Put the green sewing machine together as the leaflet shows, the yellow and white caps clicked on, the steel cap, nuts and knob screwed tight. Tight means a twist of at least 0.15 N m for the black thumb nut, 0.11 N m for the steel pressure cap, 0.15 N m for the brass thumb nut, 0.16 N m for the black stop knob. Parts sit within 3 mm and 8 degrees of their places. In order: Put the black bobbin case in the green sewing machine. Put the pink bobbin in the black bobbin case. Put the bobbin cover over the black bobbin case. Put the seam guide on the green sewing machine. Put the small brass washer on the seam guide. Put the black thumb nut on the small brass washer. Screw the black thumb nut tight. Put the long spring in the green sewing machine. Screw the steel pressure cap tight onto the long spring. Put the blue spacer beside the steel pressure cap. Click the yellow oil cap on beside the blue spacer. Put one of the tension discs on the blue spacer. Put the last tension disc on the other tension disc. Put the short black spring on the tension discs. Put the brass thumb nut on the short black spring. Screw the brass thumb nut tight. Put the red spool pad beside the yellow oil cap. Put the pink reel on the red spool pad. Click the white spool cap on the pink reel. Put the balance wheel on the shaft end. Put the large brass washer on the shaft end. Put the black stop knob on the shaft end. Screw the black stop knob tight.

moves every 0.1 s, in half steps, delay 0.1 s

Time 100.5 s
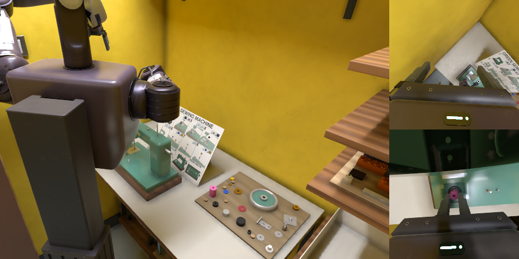C529 R414689518513598512569500427018e465581493 L385571564505592538599499489110e343518473

hold
hold
R502498497
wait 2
R502504497
R502510497
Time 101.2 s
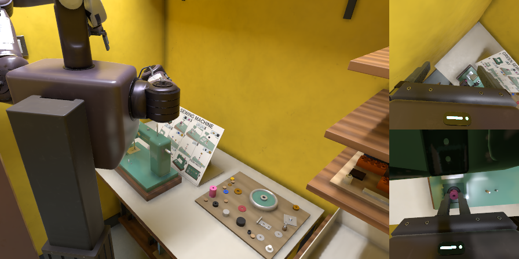C529 R415689518513598512569500427018e466581493 L385571564505592538599499489110e343518473

R502510497
R501506498
R501506498499500502500
R499504497497500505500
